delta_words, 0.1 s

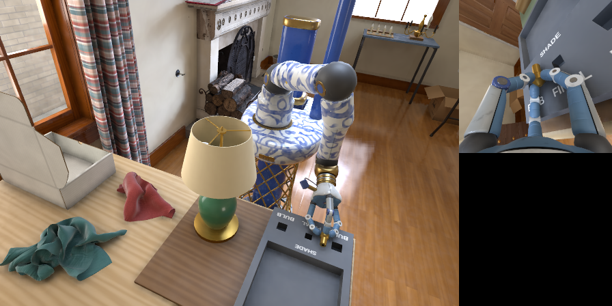R 319 626 523, -19 34 -92, 5 94 34, 15, tips 0 -9 145, 16 9 146, -17 8 145. Base. Camera 704, 4 58 82, 100 -7 0

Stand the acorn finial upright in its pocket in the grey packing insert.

R up 9 tipaway 0 close 15t500508496i488493494m511496495
